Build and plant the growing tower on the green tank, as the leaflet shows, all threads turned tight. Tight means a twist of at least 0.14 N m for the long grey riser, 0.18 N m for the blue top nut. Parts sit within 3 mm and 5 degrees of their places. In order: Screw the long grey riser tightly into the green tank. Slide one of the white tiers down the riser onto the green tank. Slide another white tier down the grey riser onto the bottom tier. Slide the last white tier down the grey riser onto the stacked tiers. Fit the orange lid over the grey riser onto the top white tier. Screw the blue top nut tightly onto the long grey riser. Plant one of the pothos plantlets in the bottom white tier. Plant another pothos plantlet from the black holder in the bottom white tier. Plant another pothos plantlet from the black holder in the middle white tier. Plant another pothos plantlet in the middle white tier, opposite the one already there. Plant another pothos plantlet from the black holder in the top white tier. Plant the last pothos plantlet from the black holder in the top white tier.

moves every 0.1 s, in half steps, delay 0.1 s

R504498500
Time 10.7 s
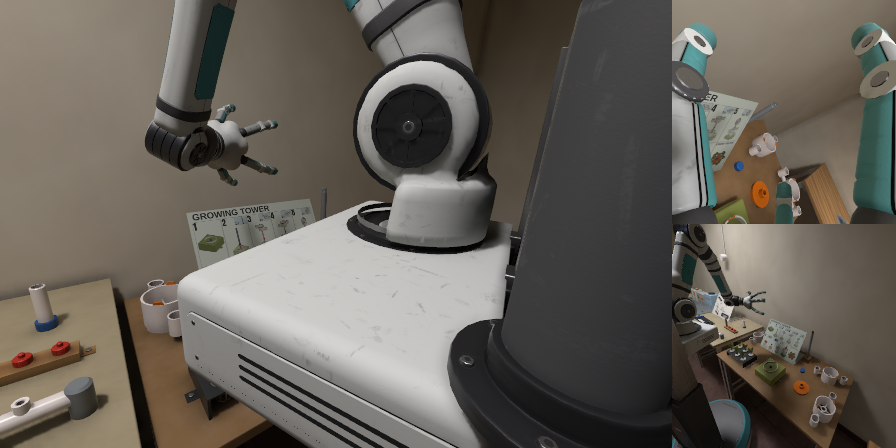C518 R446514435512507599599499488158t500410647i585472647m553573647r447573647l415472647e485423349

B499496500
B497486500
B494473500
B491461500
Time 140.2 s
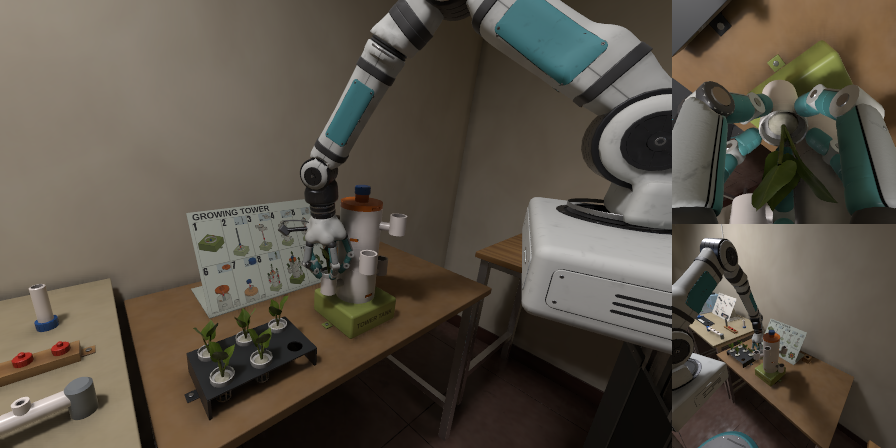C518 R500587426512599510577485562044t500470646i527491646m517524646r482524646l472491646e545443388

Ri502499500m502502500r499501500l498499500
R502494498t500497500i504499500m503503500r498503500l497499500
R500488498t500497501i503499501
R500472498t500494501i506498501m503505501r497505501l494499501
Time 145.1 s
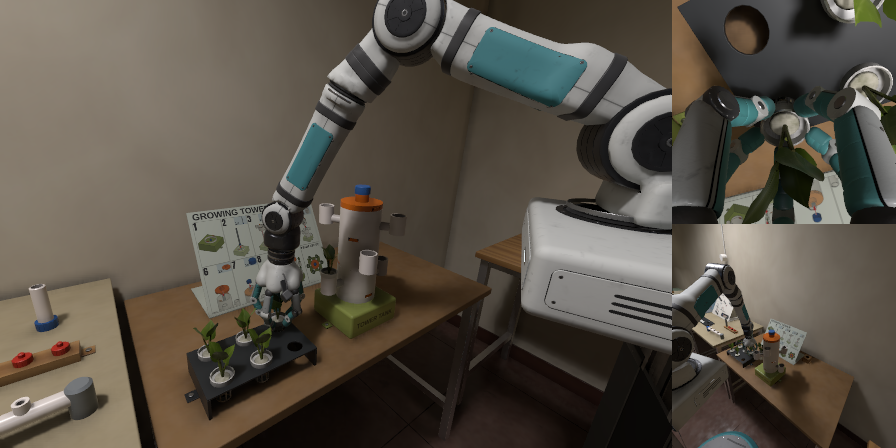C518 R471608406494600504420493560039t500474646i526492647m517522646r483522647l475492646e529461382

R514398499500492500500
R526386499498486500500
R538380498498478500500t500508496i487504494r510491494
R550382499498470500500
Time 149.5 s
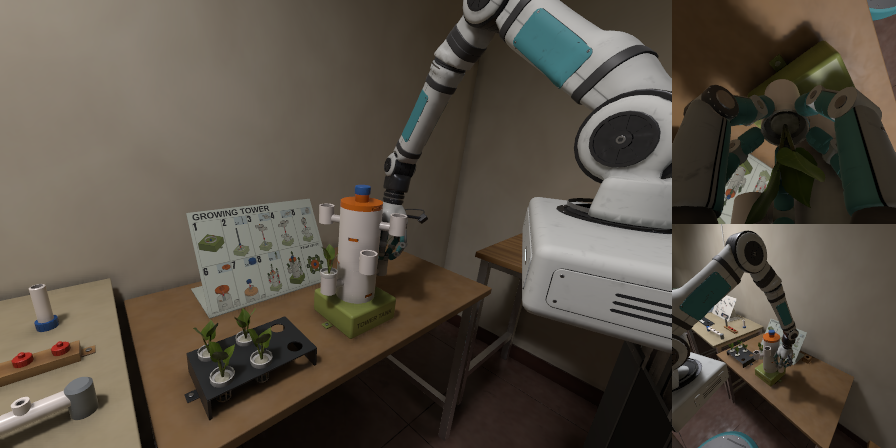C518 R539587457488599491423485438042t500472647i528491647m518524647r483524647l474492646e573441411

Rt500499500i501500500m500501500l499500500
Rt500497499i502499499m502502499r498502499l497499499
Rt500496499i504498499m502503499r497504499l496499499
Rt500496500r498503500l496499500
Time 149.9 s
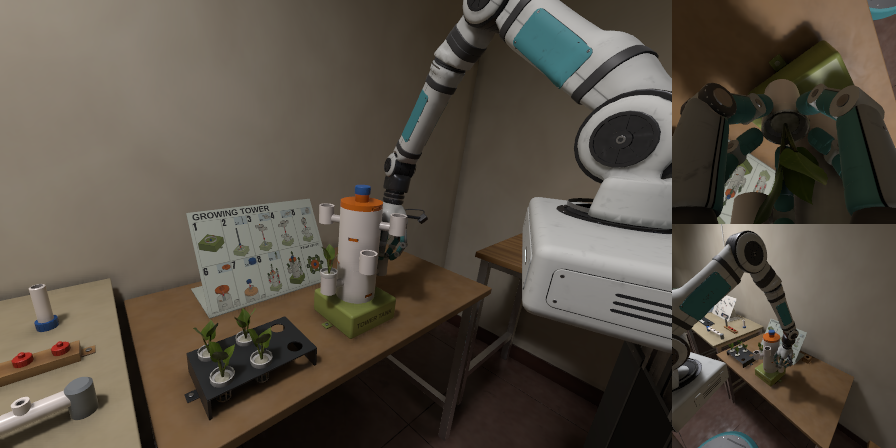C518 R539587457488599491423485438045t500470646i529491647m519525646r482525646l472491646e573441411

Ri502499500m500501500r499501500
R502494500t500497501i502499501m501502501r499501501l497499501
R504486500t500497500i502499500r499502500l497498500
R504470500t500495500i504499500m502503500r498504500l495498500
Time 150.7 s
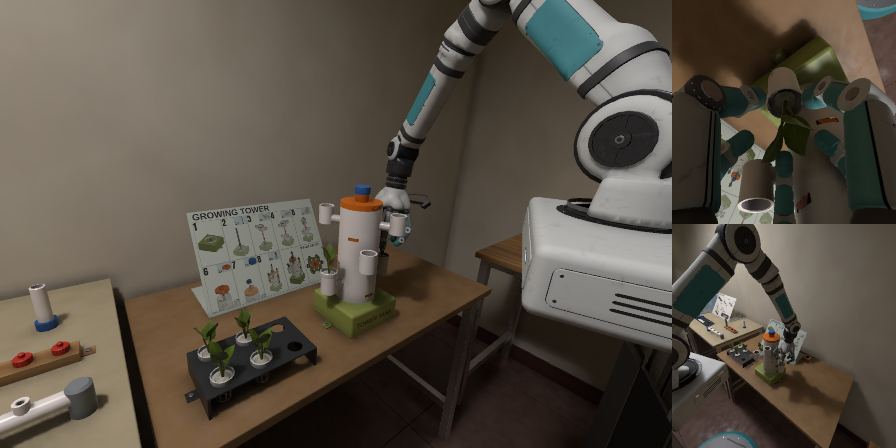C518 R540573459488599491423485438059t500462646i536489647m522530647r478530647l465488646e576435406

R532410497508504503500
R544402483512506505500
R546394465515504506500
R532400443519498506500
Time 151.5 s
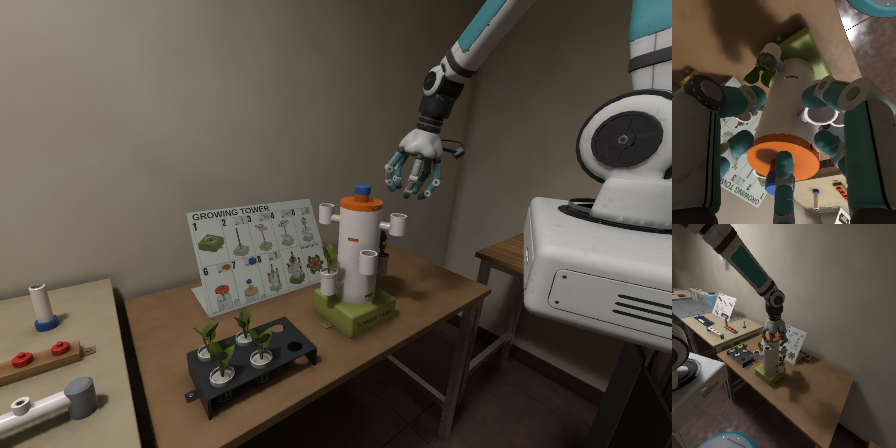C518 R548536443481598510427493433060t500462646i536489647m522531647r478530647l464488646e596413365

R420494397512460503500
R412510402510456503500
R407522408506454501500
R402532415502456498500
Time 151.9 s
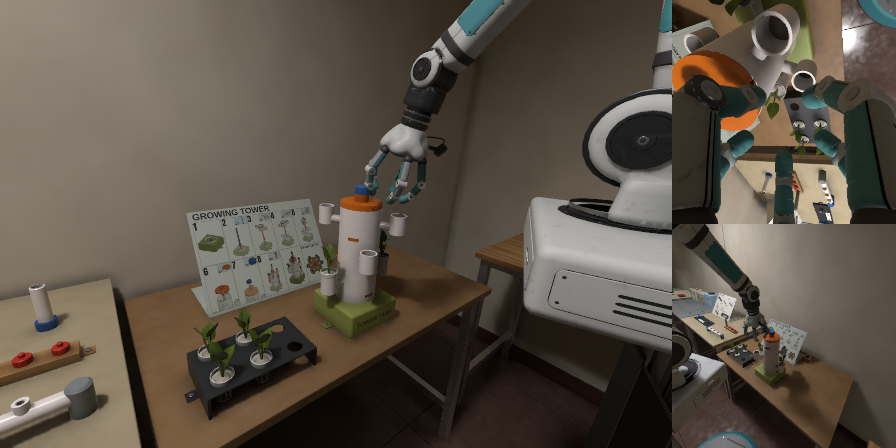C518 R529535418475596514453500412060t500462646i536489647m522531647r478530647l464488646e602412353

R400538421498458496500
R399546425497458494500
R399552427497460492500
R398560433495464489500
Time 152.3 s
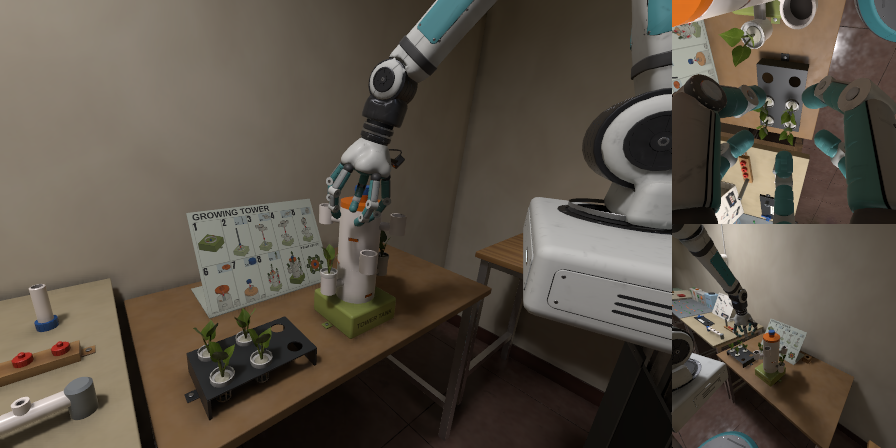C518 R508544400477597506483502402060t500462646i536489647m522531647r478530647l464488646e590413360

R398566437495468489500
R402574441497472490500
R405580448497474490500
R410590454497476492500
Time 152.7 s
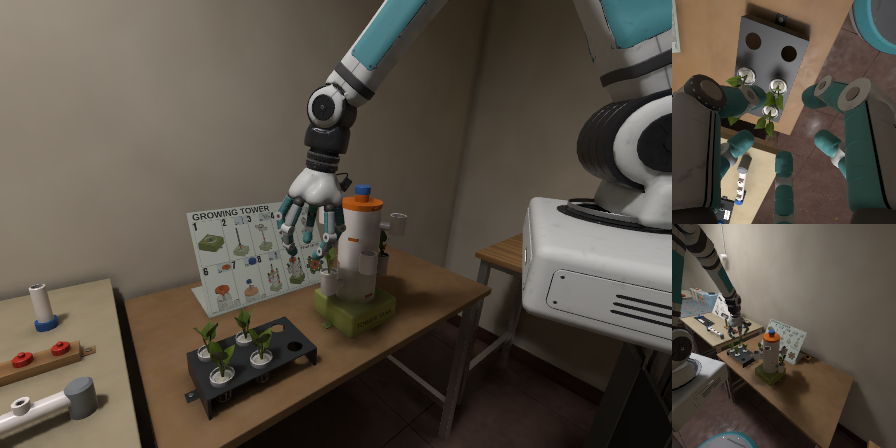C518 R486558387485599500506501400060t500462646i536489647m522531647r478530647l464488646e566420365

R420598461499480494500
R435606471499486494500
R452608481499492494500
R473590491498496496500
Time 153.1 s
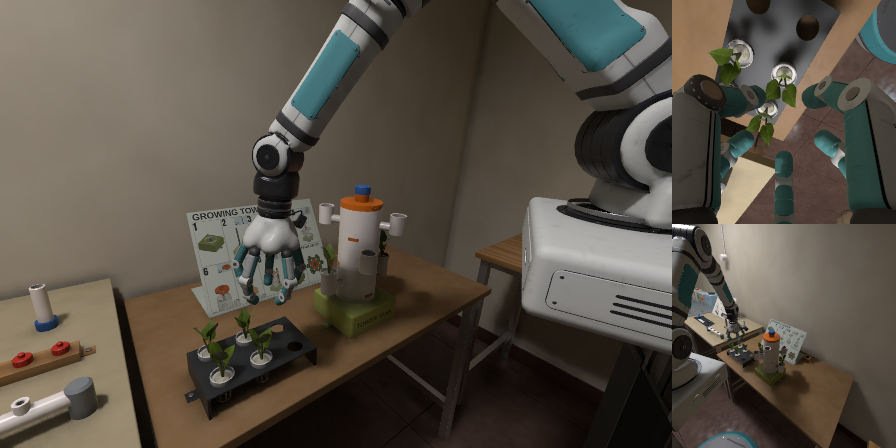C518 R470579379492600497519499402060t500462646i536489647m522531647r478530647l464488646e542437366

R492560497
R502528502
R502508502500500500500
hold
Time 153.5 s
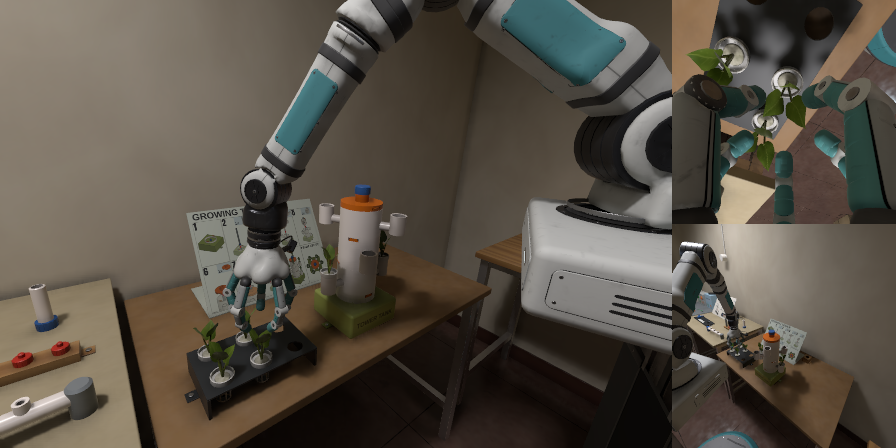C518 R468590378493600497520498402060t500462646i536489647m522531647r478530647l464488646e533447367

R502500500
hold
hold
R504514500
R504534502
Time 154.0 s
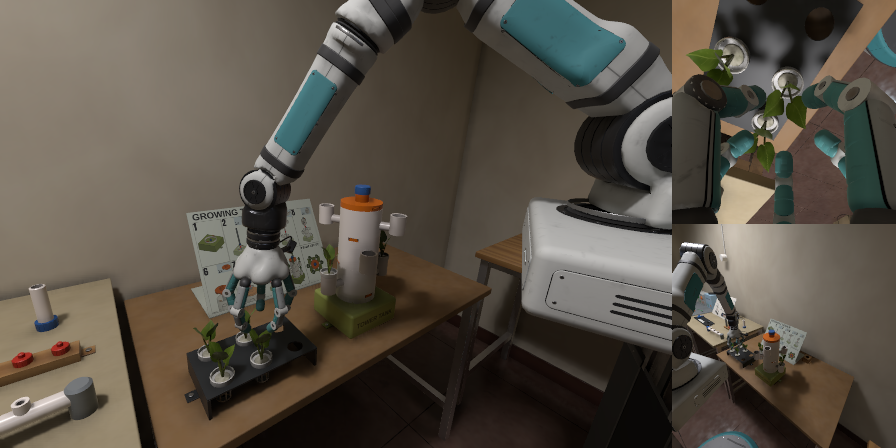C518 R467591378494600497520498402060t500462646i536489647m522531647r478530647l464488646e533447367

R504556502
R502570502t500501500i498500500m499499500r501499500
R502570500t500504500i496501500m497496500r502497500l504501500
R502558500500500502500
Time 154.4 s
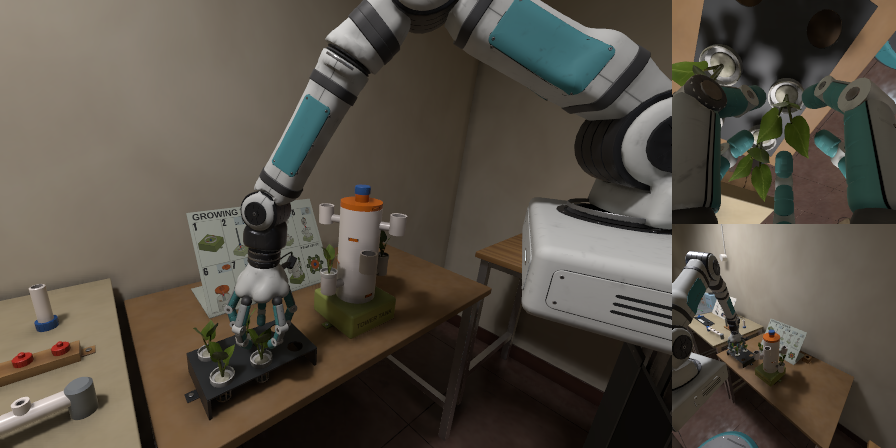C518 R468602378494600497520498402060t500462646i536489647m522530647r478530647l464488646e528455368

R504540500t500501500i499500500m499500500r500499500l501500500
R504526500t500503499i495502498m497496498r503495498l504501499
R502516500t500501500i499500500m499499500r501499500l500500501
R502510500t500504500i496501500m497496500r503497500l503501500
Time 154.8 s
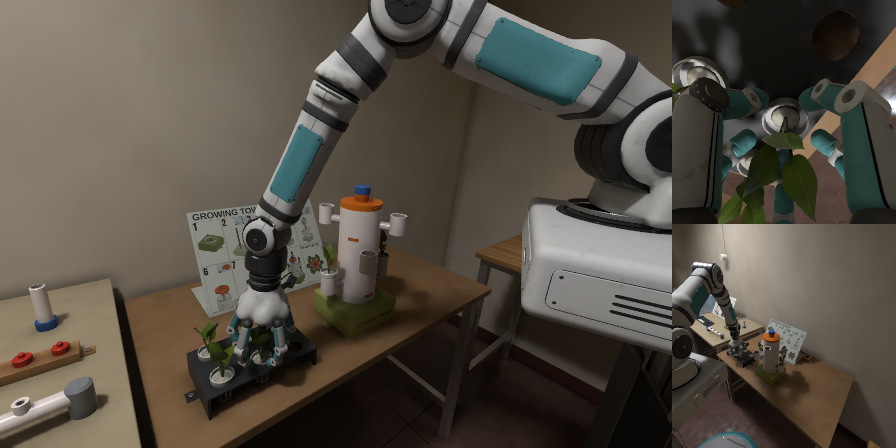C518 R468612378494600497520498402053t500465646i532489646m520528646r480527646l467489646e524462369

R502504500t500506501i494502501m496495501r504496501l506502501
R502502500t500510500i491503500m494492500r506492500l509503500
Rt500504500i496501500m497496500r502496500l509503500
Rt500501499i499500499m499498499r501498499l502501499
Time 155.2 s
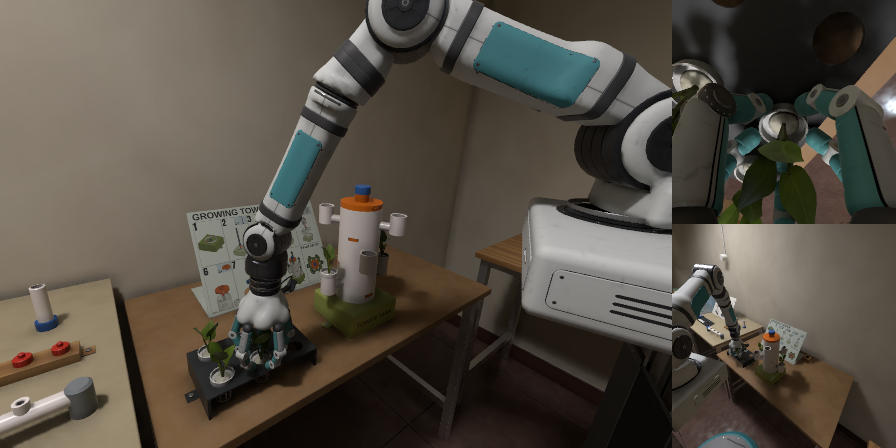C518 R468614378494600497520498402041t500472647i527491646m516523647r483523647l472491647e523464369

Rt500504498i494502498m496494497r504494497l506502497
Rt500508497i490503496m493491495r507491495l510504495
Rt500509496i488504495m492489494r508489494l512505494
R502494500
R502486500
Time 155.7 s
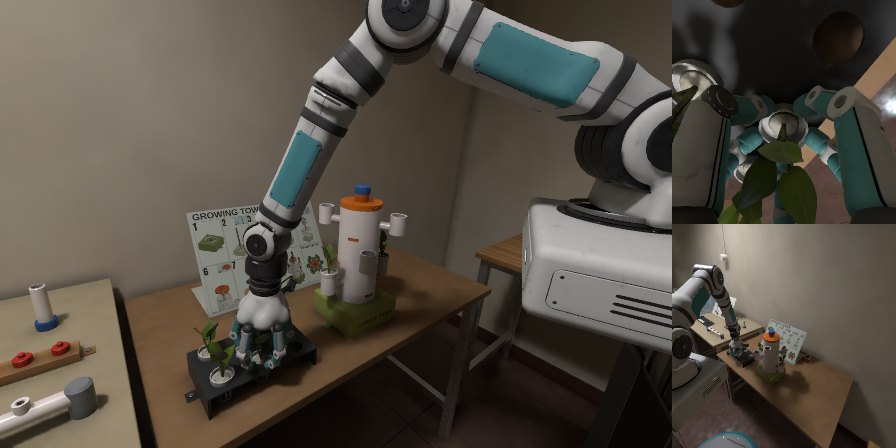C518 R468614378494600497520498402038t500473646i526491646m515522647r484523646l473491647e523464369

R502468500
R504450500l511504495
R506442503
R510442503
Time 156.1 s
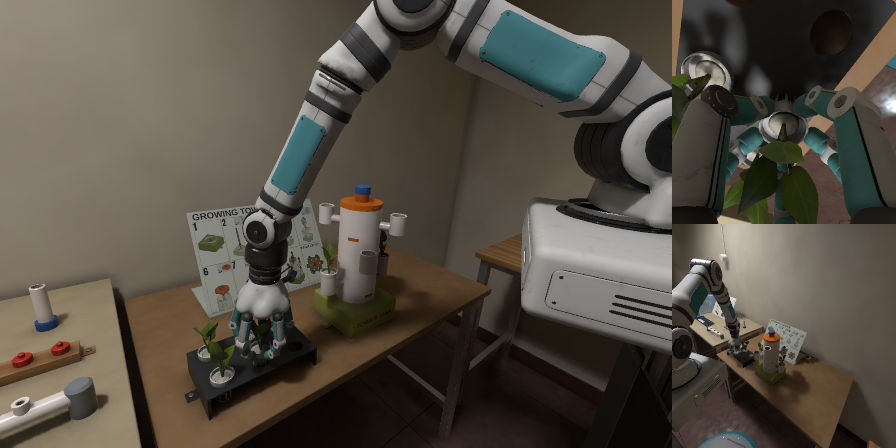C518 R468606378493600497520498402038t500473646i526491646m516522647r484523646l474491646e526459369

R527442509500508500500
R550438517500520498500
R570426525500542498500
R581416529502562498500
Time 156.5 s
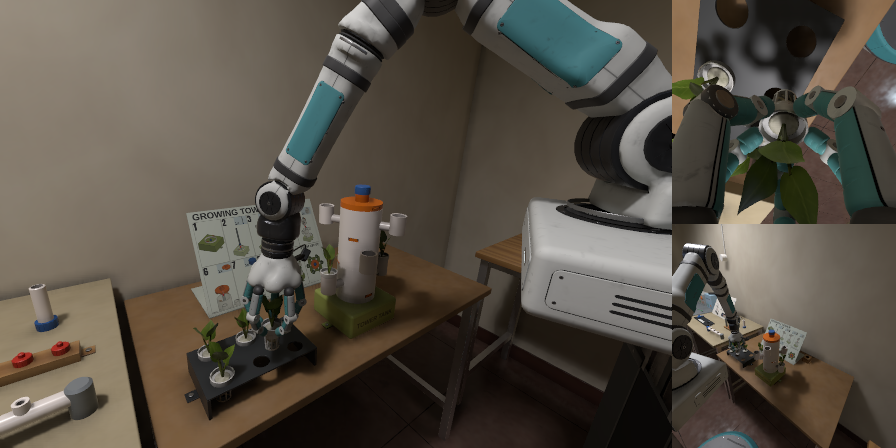C518 R475593381493600498509498400038t500473646i526491646m516522647r484523646l474491646e533448369

R585412529504578498500
R585412529504586498500
R583412533502592498500
R583412537504596500500
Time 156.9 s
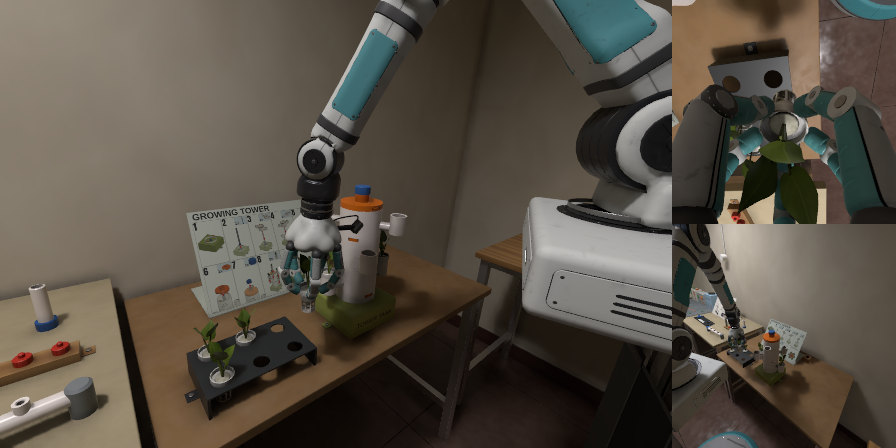C518 R493575387494600504452500412038t500473646i526491646m516522647r484523646l474491646e550430368

R580412545506600503500
R577416550506600505500
R576426564505598507500
R572438578505592507500
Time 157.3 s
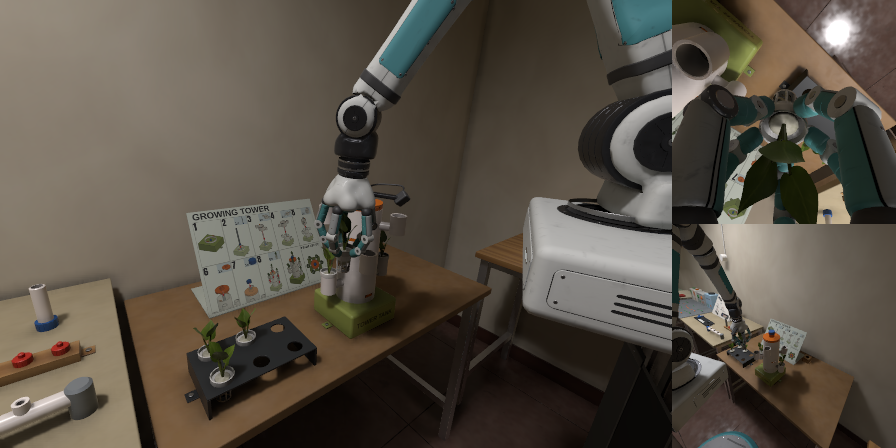C518 R510557397496599511406499467038t500473646i526491646m516522647r484523646l474491646e571418365

R566456579505572507500
R557472568504548504500
R537494548502524502500
R519514528
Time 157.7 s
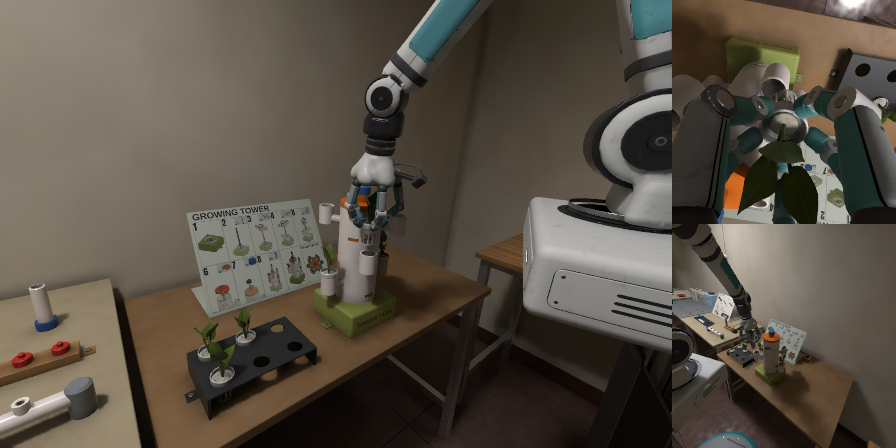C518 R523548412497599515401495514038t500473646i526491646m516522647r484523646l474491646e584414364

R504526517
R499530510
R501520506i489505495r506489495
hold
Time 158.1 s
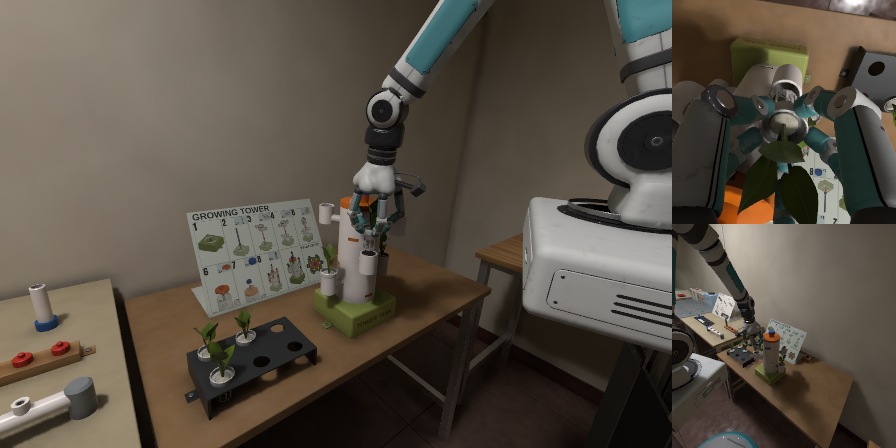C518 R524554416498599515401495514038t500473646i526491646m516522647r484523646l474491646e581415368

hold
hold
R502504500
R502508500
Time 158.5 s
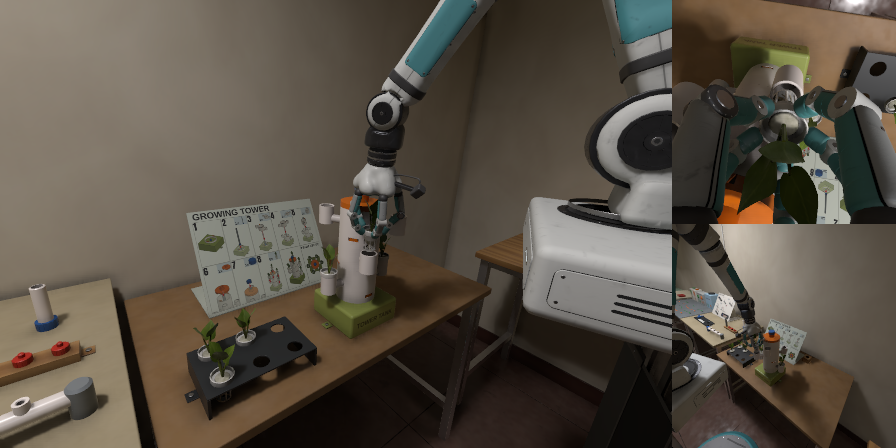C518 R524554416497599515401495514038t500473646i526492646m515522647r484522646l474491646e580416368

R502514500
R502520500
R502530502
R502536502
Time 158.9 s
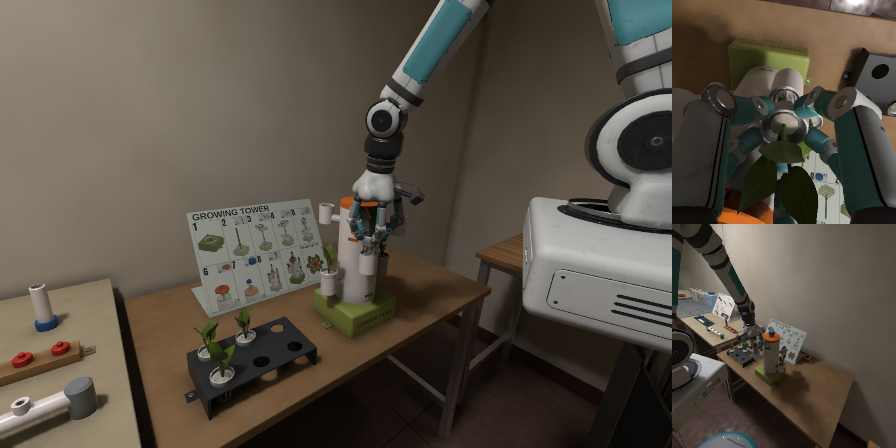C518 R524558416498599515401495514038t500473646i526492646m515522647r484522646l474491646e578417370

R502536504
R502530502t500505498i491503496m495491496r505492496l508503496
R502518502t500502499i497501499m498497499r502497499l503501499
R502508502t500499500i501500500m500501500r500501500l499500500
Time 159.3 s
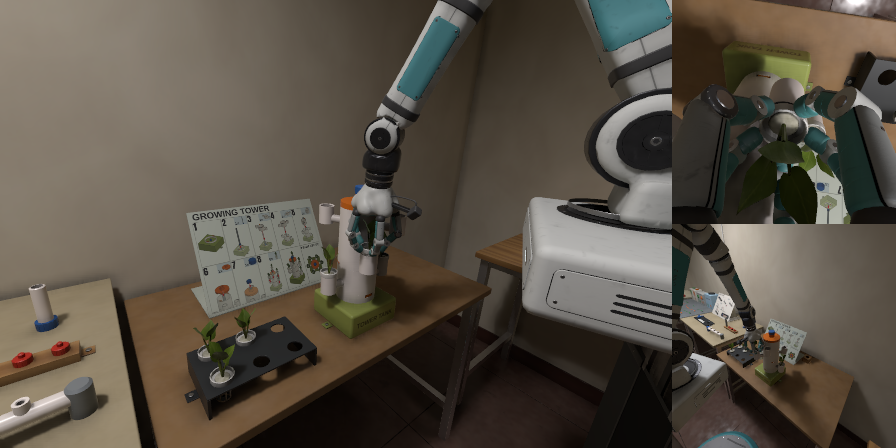C518 R524565416498599515401496514038t500473646i526492646m515522647r484522646l473491646e572420374

R504504500m500501500
Rt500499500i501500500m500501500r499501500
Ri501500500m501501500l499500500
R502498500t500497500i503499500m502502500r498502500l497499500
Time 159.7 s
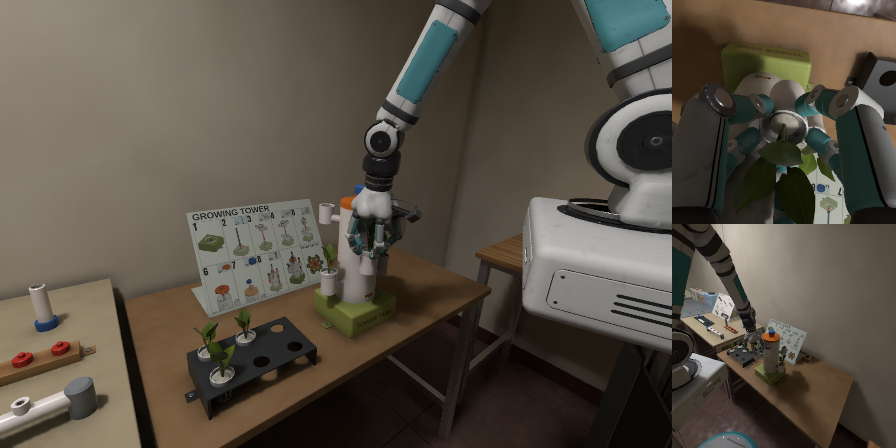C518 R524567417498599515401495514042t500471646i528491646m516524647r483524647l472490647e571420375

Rt500497500i503499500m503503500l496499500
Rr498502500l498499500
Rr499501500
R502494498t500497500i503499500m502502500r498502500l498500500
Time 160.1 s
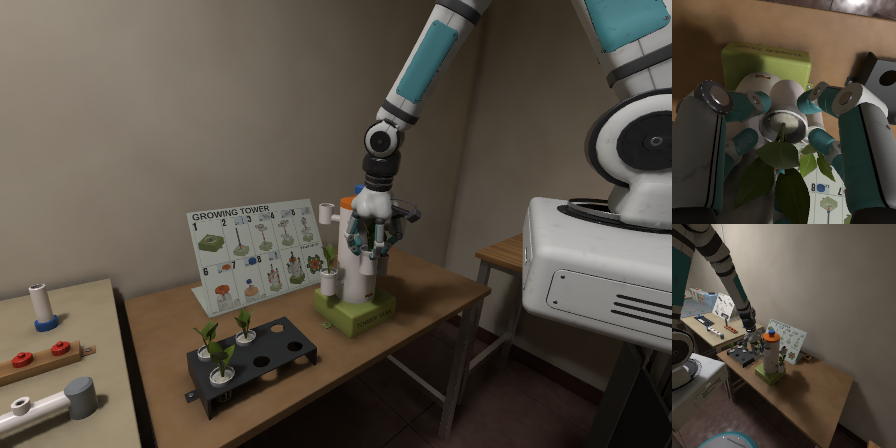C518 R524567417498599515401495514048t500468646i530490646m519526647r481526647l469489647e571420375

R502486498t500498500i502499500m501501500r499501500l499500500
R504472496t500495500i505498500m503504500r497504500l496499500
R505456494t500496500l496499500
R505430492
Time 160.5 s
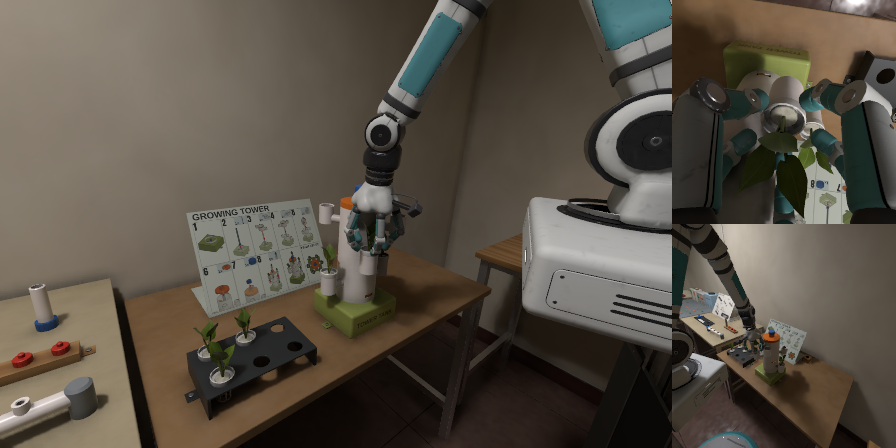C518 R524563416497599515401495514055t500464646i534489646m521529647r479529647l466489647e574419373

R503414490
R501428488
R494452483500496500500
R471470467502484502500
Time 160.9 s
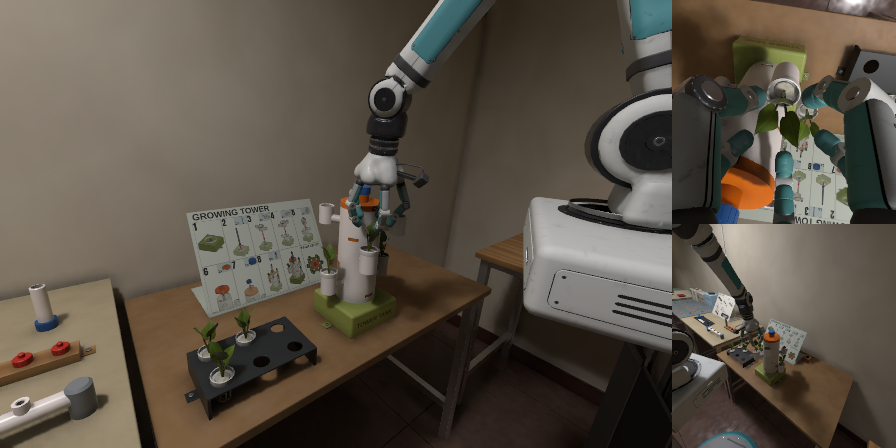C518 R524548413497599515401495514060t500462646i536488646m522531647r478530647l464488647e585414365

R447478446502474504500
R420494435500466504500
R402510439498462504500
R392532456496464502500
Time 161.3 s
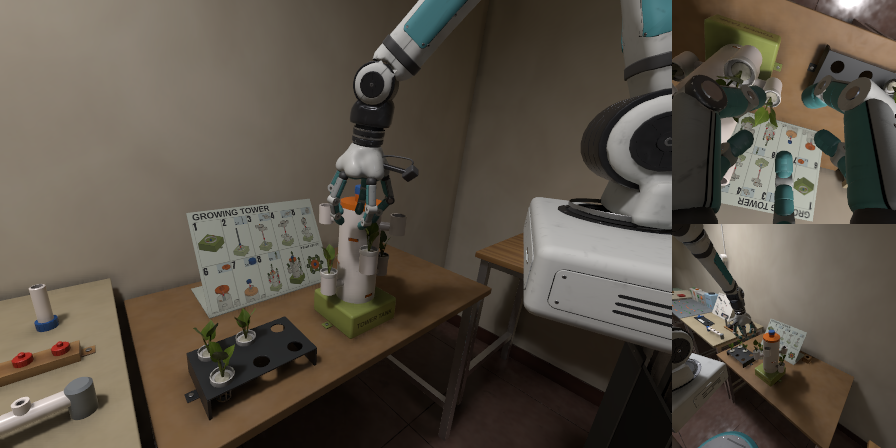C518 R510544402492599515400493493060t500462646i536488646m522531647r478530647l464488647e585414361

R390550474494468501500
R393566489492470501500
R398576499492472499500
R405582504492474497500
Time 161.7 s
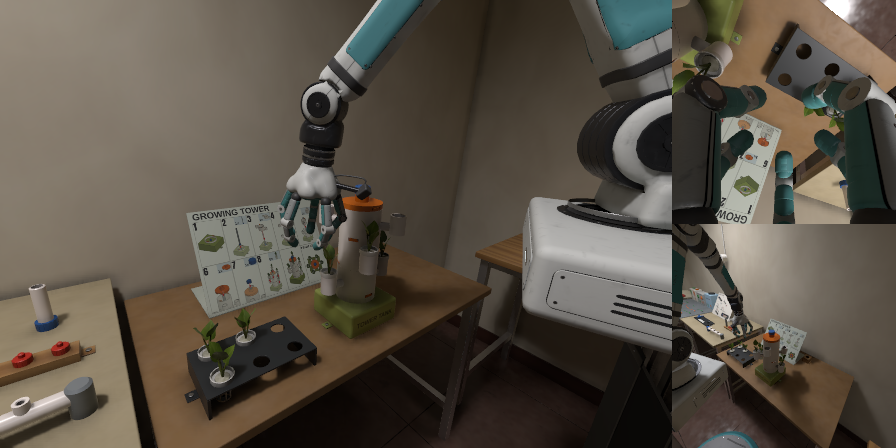C518 R486556396490599509405493470060t500462646i536488646m522531647r478530647l464488647e565421366

R409588504492474495500
R411592503490472495500
R416592499490472495500
R428584492492476497500
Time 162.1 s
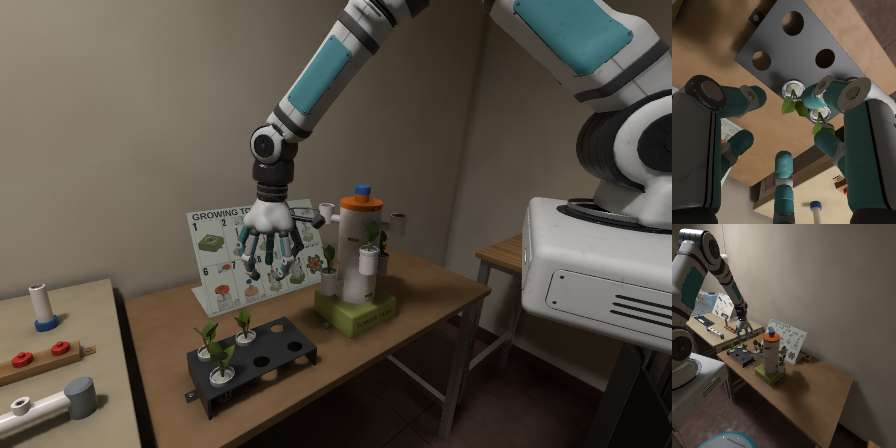C518 R466575396494600500413495452060t500462646i536488646m522531647r478530647l464488647e542439373

R445572488494482501500
R469552491496490504500
R490534497500496502500
R500516502
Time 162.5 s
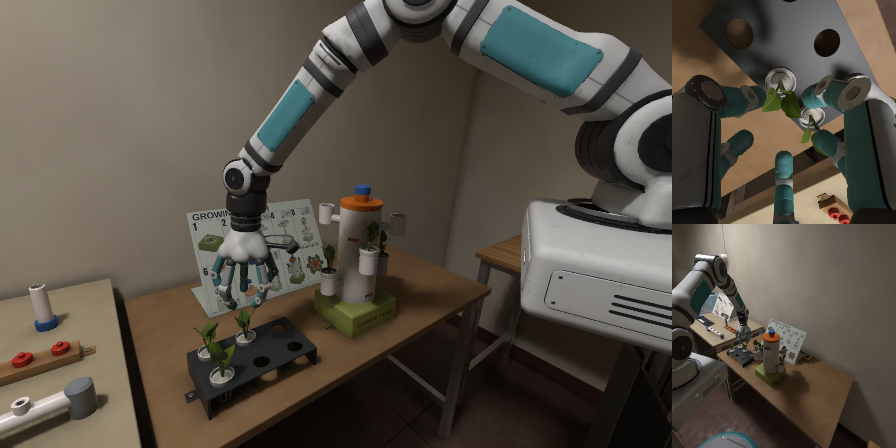C518 R455589394495600496419493442060t500462646i536488646m522531647r478530647l464488647e530455375

hold
hold
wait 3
R504496502
hold
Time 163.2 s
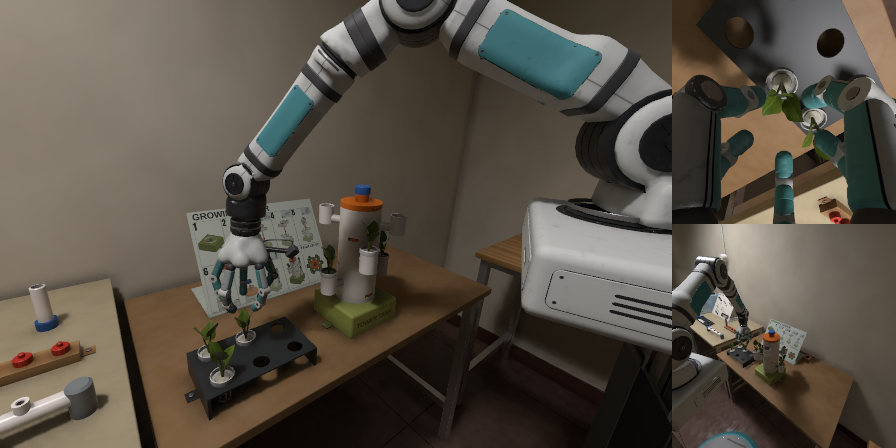C518 R455591394494600497419493442060t500462646i536488646m522531647r478530647l464488647e529457375

hold
R502498500
hold
R502500500
R502514500
R502534498498500502500
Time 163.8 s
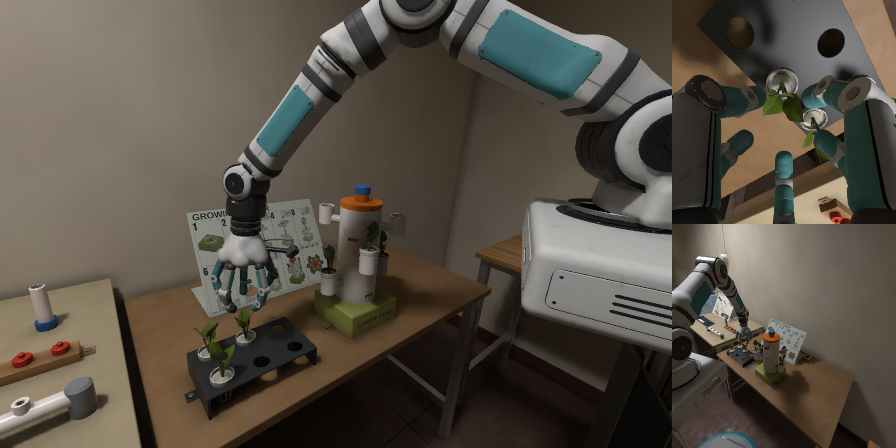C518 R455591394494600497419493442060t500462646i536488646m522531647r478530647l464488647e529457375

R502556498
R504568500t500501500i499501500m498498499r502498499l502501499
R504568500t500504500i496501500m497496499r503497499l504501499
R502560500t500503499i496501499m497495498r503495498l505502498
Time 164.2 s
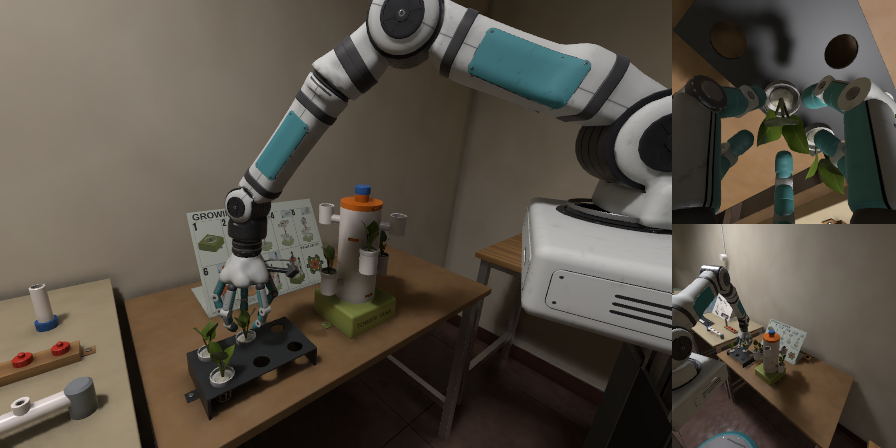C518 R455604394494600495419493442058t500463646i536489646m521530647r479530647l465489646e525464376

R502542500t500501500i499500500m500499500r500499500l501500500
R504526500t500502501i498501501m499498501r501498501l502501501
R504514500t500506501i495502501m497496501r503496501l505501501
R502508500t500509500i491503500m494493500r505493500l509503500
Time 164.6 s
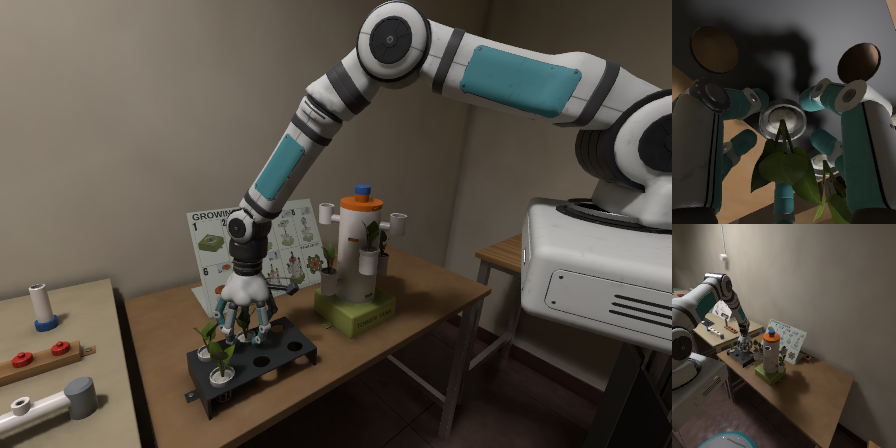C518 R455613394494600496419493442052t500466647i533489647m520527647r480527646l468490646e522472377

R502506500t500508500i489503500m497496500r506492500l510503500
R502504500t500506500i494502500m497496500r503496500l505502500
Rt500502499i497501498m498497498r502498498l502501499
Rt500505497i492502495m495493496r505493496l506502496
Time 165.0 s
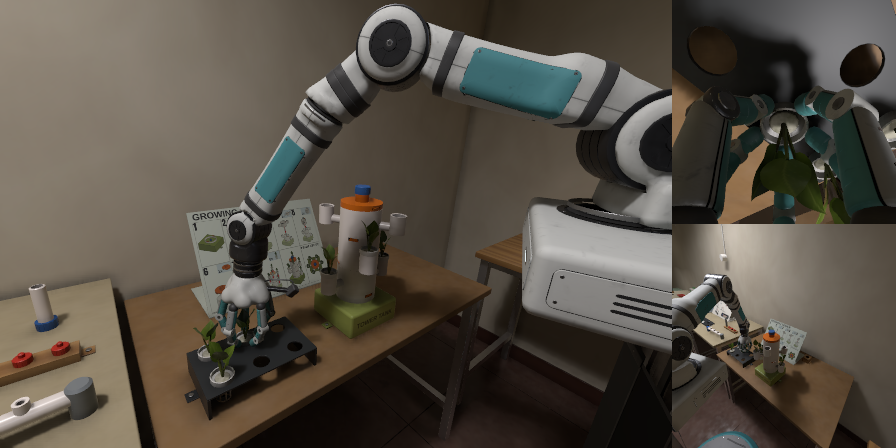C518 R455613394494600496419492442040t500472648i527491648m517523647r483523648l474492648e522473377

Rt500509495i487504493m492489494r507489494l511503494
Rr508489494
hold
R504496500
R502488500
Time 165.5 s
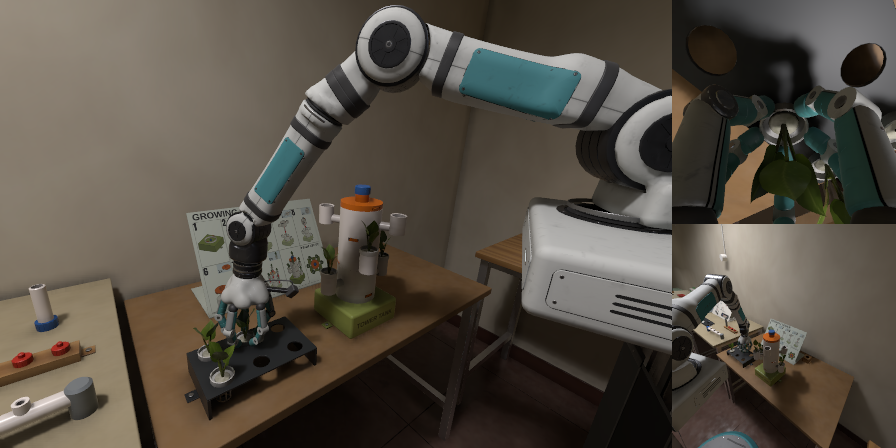C518 R455614394494600496419493442039t500473646i526492646m516522646r484522646l474492646e522473377

R502472500
R502456500
R502442500
R506440505
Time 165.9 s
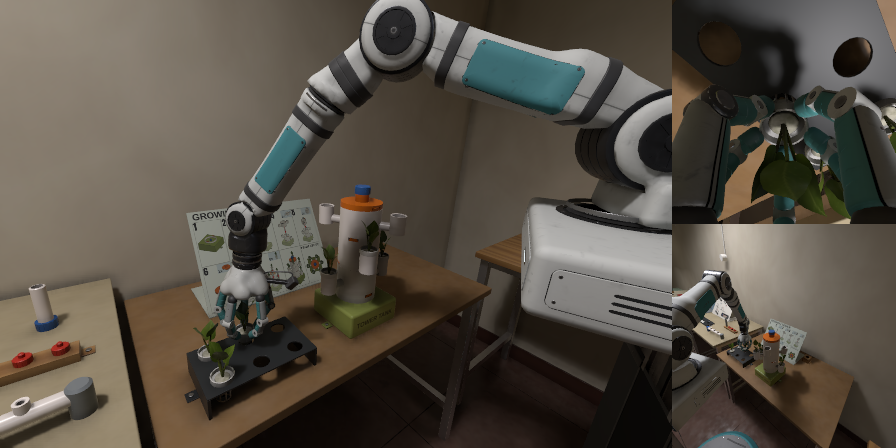C518 R455607394494600496419492442039t500473646i526492646m516522646r484522646l474491646e523469377

R512444521
R520448542
R523438567500496500500
R525424585500490500500
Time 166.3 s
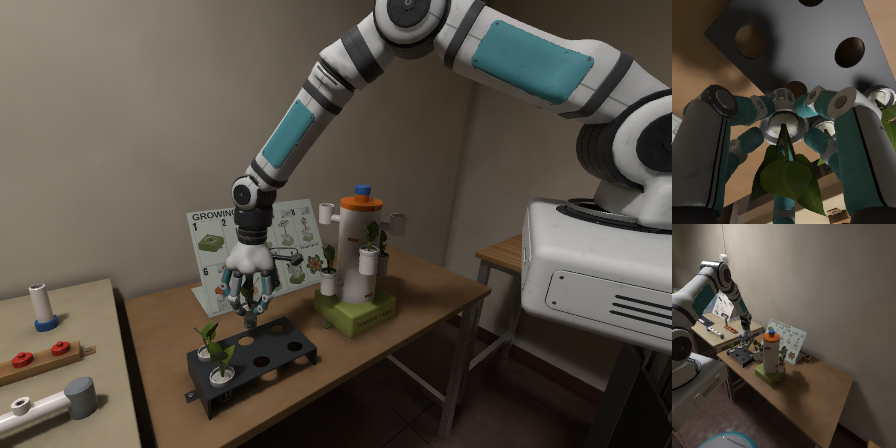C518 R457597398494600496419492442039t500473646i526492646m516522646r484522646l474491646e528460378

R522416593500486498500
R520414593498484498500
R520414593498482500500
R522412593500480500500
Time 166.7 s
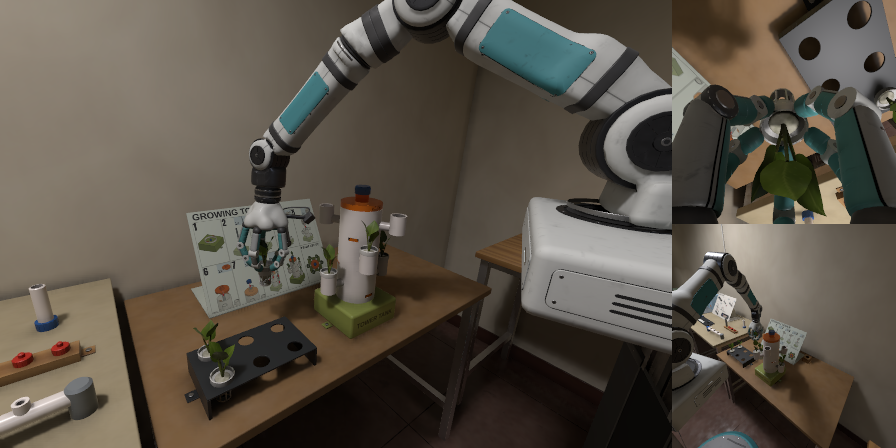C518 R462578420495600494426492434039t500473646i526492646m516522646r484522646l474491646e536452386

R525412591500474500500
R529414590498470500500
R533416590498468500500l510504495
R541420591498466500500
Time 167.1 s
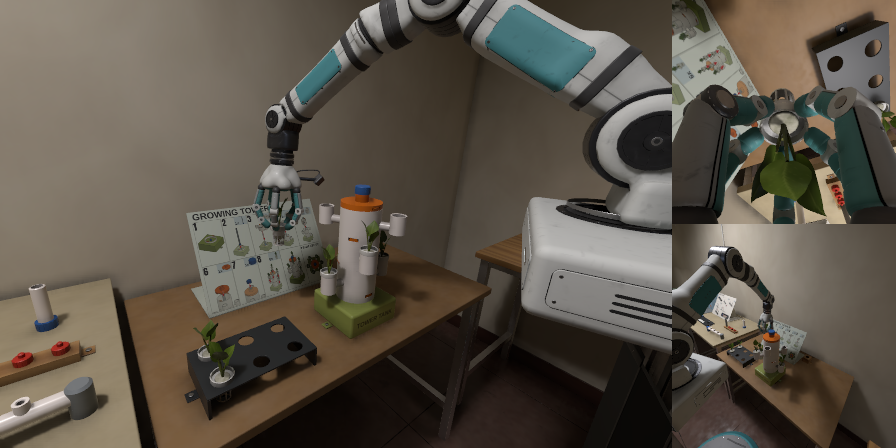C518 R467559439496600492441491420039t500473646i526492646m516522646r484522646l474491646e543448392

R551424588498460500500
R563432585498456500500
R580444579496454500500
R595462568496452502500
